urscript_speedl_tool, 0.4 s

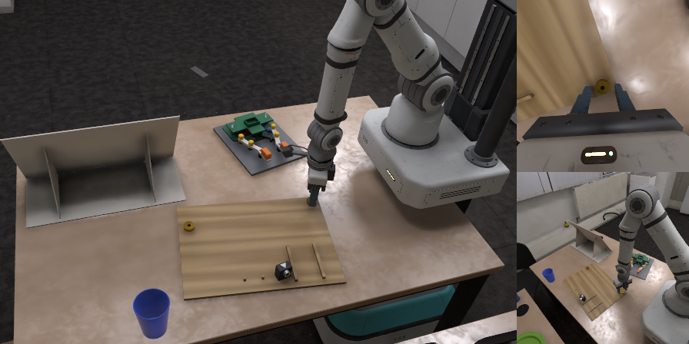R 220 1037 1047, 0 100 0, 10 0 99, 43. Base. Camera 1076, 4 67 74, 100 -6 0

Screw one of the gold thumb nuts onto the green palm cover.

speedl(in_tool([-0.001, -0.001, 0.032, 0.00, 0.00, 0.00]), a=5)
rq_move(155)
set_base([0.000, 0.000, 0.000])
